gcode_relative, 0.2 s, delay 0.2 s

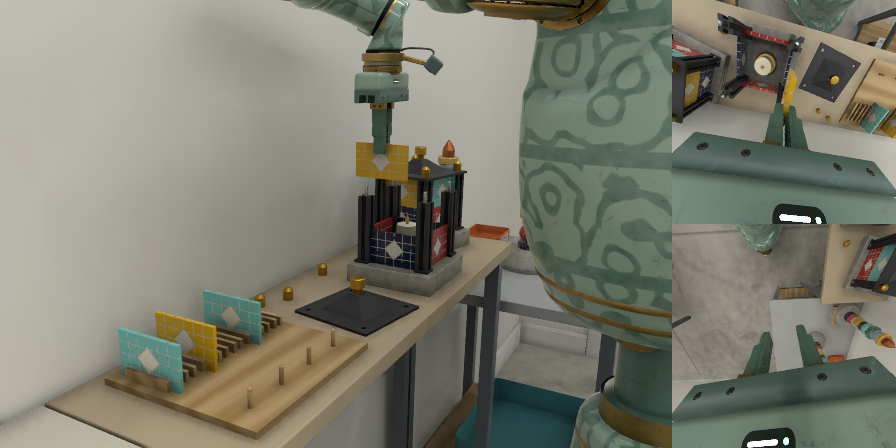R 361 -347 372, 1 0 -100, 78 62 1, 34. L 476 78 243, -1 0 -100, -47 88 0, 5. Base. Camera -383 701 379, 82 -51 -25, -53 -85 0

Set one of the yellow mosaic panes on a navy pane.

T2 G91 G1 X9.3 Y-38.0 Z2.9 A0.0 B0.0 C0.0 S0.0
